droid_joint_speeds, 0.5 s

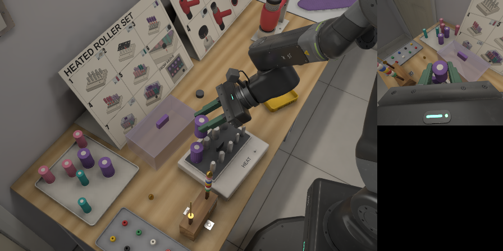R joints 39 33 104 79 51 55, 490 -147 191, 73 39 -57, 47 -88 0, 34. Torso joints 468. Base. Camera 382 358 943, 15 -53 -83, -96 -27 0

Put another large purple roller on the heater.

[0.10, 0.13, 0.04, 0.09, 0.03, -0.24, 1.00, 0.000, 0.000, 0.000, 0.000]
